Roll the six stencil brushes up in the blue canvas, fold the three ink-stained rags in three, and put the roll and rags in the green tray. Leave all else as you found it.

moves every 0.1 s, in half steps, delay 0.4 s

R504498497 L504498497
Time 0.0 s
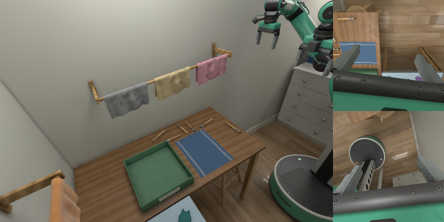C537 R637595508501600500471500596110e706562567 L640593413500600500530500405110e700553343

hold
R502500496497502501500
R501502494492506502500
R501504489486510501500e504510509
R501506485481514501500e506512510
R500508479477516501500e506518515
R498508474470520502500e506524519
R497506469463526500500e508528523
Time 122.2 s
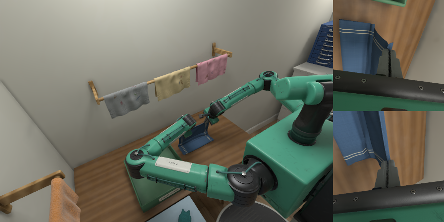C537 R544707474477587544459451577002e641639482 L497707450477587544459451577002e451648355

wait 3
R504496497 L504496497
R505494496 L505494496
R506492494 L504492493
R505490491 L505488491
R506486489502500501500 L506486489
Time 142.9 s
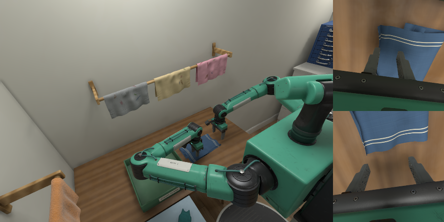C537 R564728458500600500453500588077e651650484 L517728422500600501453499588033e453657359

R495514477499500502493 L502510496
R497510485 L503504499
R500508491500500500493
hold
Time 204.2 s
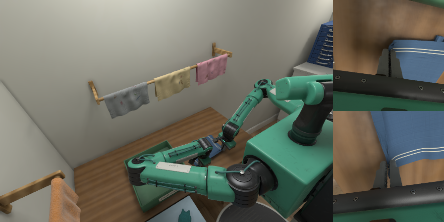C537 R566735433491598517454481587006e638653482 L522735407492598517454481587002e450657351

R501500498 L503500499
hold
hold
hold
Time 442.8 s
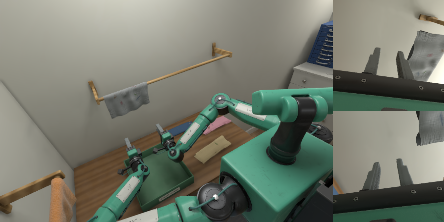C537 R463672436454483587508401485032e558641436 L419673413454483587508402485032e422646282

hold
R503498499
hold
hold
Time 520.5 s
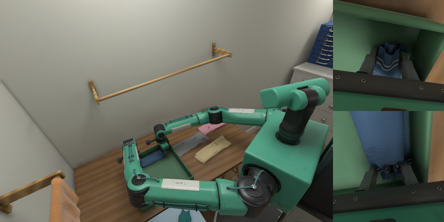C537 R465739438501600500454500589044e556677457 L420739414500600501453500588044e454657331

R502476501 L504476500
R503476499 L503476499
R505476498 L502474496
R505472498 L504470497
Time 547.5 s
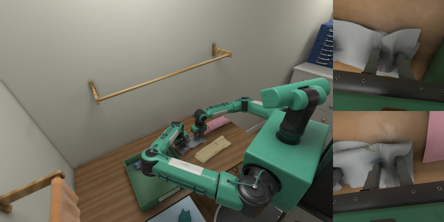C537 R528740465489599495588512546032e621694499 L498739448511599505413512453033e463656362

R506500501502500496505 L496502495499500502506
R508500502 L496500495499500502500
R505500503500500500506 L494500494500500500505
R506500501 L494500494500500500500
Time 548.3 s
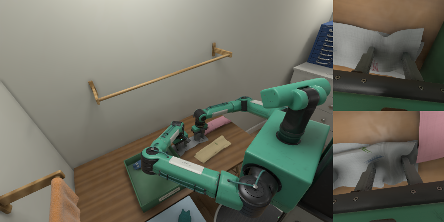C537 R531740467494600497588507546054e621693499 L495740447506600503412507453054e464654362

hold
hold
hold
hold
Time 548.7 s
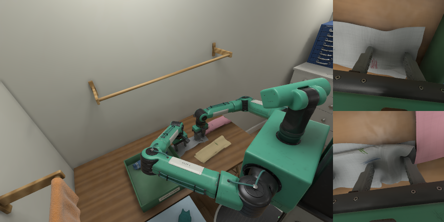C537 R532740467494600497588507546059e622693500 L494739447506600503412507453060e463654361

L501498498
R501496498 L501496498
R501492498 L501492498
R500488500 L501488498
R501484498 L501484498
R501480498 L501480498
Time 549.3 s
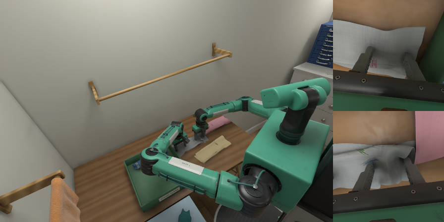C537 R532740467494600497588507546060e622693500 L494739447506600503412507453060e463654361

R501476498 L501476498
R501474498 L501476498
R501474498 L501476498
R501476498 L501476498
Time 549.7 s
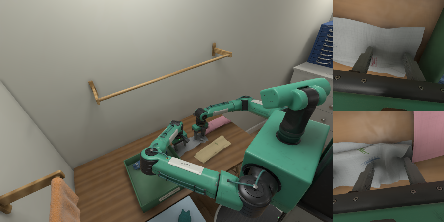C537 R532738468494600497588507546060e622692500 L494737447506600503412507453060e463653361

R499482497 L501480498
R499488497 L501488498
R501494498 L501494498
hold
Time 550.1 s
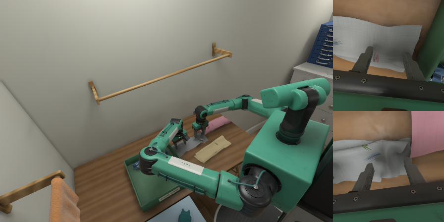C537 R532733468494600497588507546060e622690501 L494732447507600503412507453060e463651360

hold
hold
R500500496 L501498498500504500500
R500500491500500500496 L501498498500510500500
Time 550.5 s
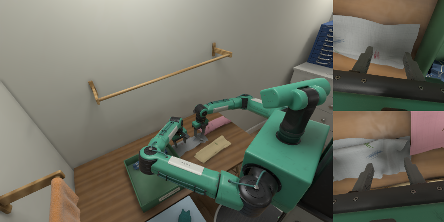C537 R532730468494600497588507546060e621689501 L494730447507600503412507453060e463650360

R501502485501500498500 L502496496501518503500e503494504
R502504480501500498496 L501496494501524503500
R501506478501500498500 L501494494501528503500
R501506478502500496497 L501494494501532503500
R500506475 L501494494501532503500
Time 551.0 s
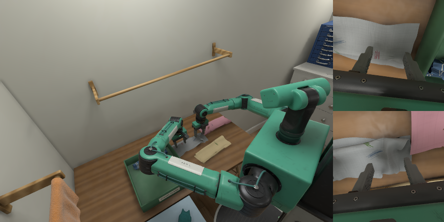C537 R532731467494600497588507546056e621689501 L494730447507600502410507456060e463650360

R500506475501500498497 L501496494499530502500
R501508478501500498500 L501496494499530502500
R502508480501498498500 L500494496501532503500
R501508485501498498500 L500494496501532503500e503492504
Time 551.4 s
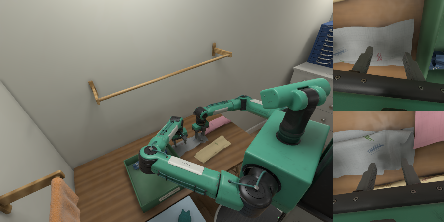C537 R532732463496600498589504546049e618691500 L494729446505600502403505477060e463649360

R500508491501500498500 L501496494501530503497
R500510496 L501494494501530503497
R501510498 L501494494501532503500
R501510498 L500494496501532503500
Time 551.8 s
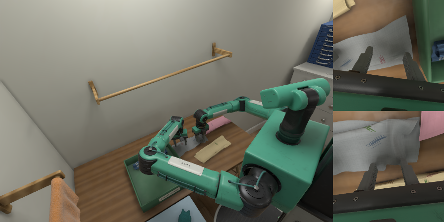C537 R532734457498600499588503547046e615692498 L494728445504600501400504504060e463649359

R500510500 L501496494501530503500
R501510498 L501496494501528503500
R501508498500500500497 L500496496499526502500
R501506498500500500496 L502496496499520502500
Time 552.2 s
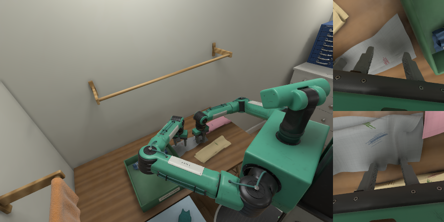C537 R532736457498600499588502547046e615693498 L494727444502600500403502525057e463648359

R501504498500500500490 L502496496499514502500
R503500499500500500503
hold
hold
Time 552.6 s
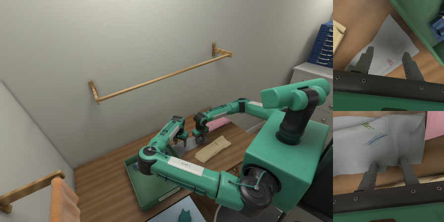C537 R532739457498600499588502547042e615695498 L494727443501600500412501547057e462648358

hold
hold
hold
R501500498
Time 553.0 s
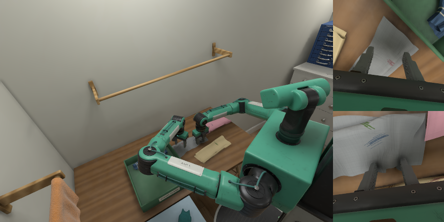C537 R532740457499600499588502547045e615695498 L494726443500600500414500551057e463648358

R501500498502500501500
R501500498
R501500498
R501502498
hold
R502500501500500500505
R504500502
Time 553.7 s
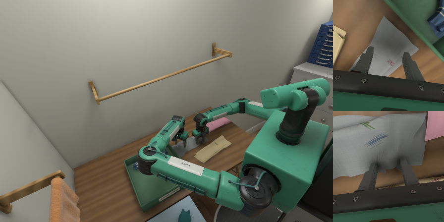C537 R532740457498600500588502547045e615695497 L494726443500600500414500551057e463648358

R506500501500500500509
R506500501
R506500501500500500505
R506500501
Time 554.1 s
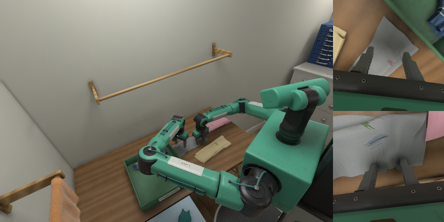C537 R532740457498600499588502547050e616695498 L494726443500600500414500551057e463648358

R506500501500500500505
R506500501
R506500501500502500505
R507500504
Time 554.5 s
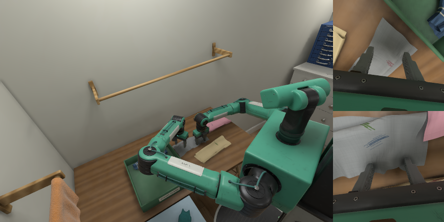C537 R533740457498600499588502547060e617695498 L494726443500600500414500551057e463648358

R507500504500500500506
R506500501
R504500500
hold
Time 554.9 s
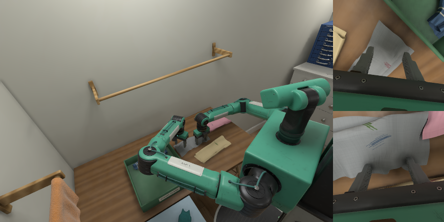C537 R534740458498600499589502546069e618695498 L494726443500600500414500551057e463648358

hold
R501498498 L503500499502504501500
R501494498 L503500499502508501500
R501490498 L502502496500512500500
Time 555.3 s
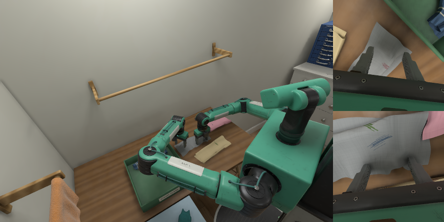C537 R535740459499600500588501547075e619695498 L494726443500600500414500551057e462648358

R501486498500496500497 L504502497500516500500e501500503
R500482500500490500500 L504502497500520500500
R502482501500482500500 L505502496500522500500
R501484503500474500500 L505504496500522500500
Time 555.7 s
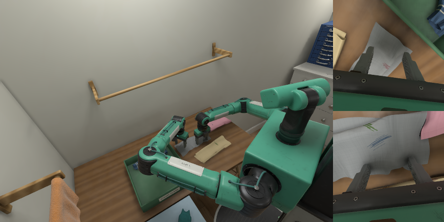C537 R535740459499600499588502547075e619695499 L494727443500600500417500556057e462649358

R500484504502470501495 L504504497500522500500
R500484504502468501500 L504504497500522500500
R501486503501466498496 L505504496502522501500
R501486503501466498500 L505504496502522501500
